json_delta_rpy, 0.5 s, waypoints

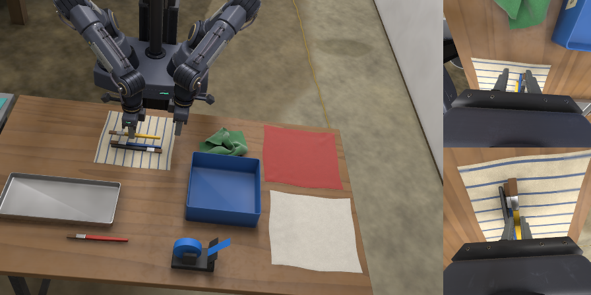R 478 -22 51, 0 0 -100, -100 3 0, 13. L 475 137 98, 0 -7 -100, 100 -1 0, 36. Base. Camera 1630 169 1248, -68 8 -73, -2 99 12

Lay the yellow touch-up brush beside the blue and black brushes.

{"right": {"position": {"x": -2.2, "y": 10.5, "z": -23.8}, "rotation": {"roll": 0.3, "pitch": -0.1, "yaw": 0.1}, "grip": 0.25}, "left": {"position": {"x": 0.0, "y": -0.1, "z": 0.0}}, "base": {"forward": 0.0, "left": 0.1, "turn_left": 0.0}}
